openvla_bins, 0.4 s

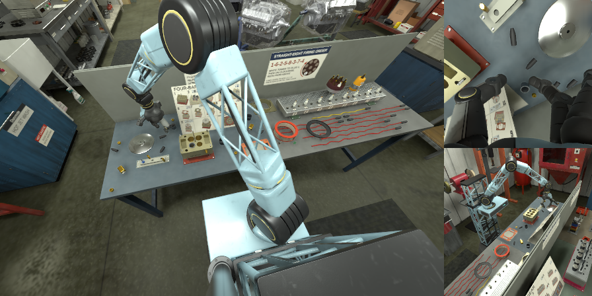R -353 -119 868, 1 49 87, -88 -40 23, 45, tips 0 -35 176, 30 125 157, 0 33 178, -30 125 157. Base. Camera 1614, 0 -55 -83

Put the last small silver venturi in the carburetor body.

138 84 175 132 147 153 75 128 128 128 128 128 128 128 128 128 128 128 128 128 128 128
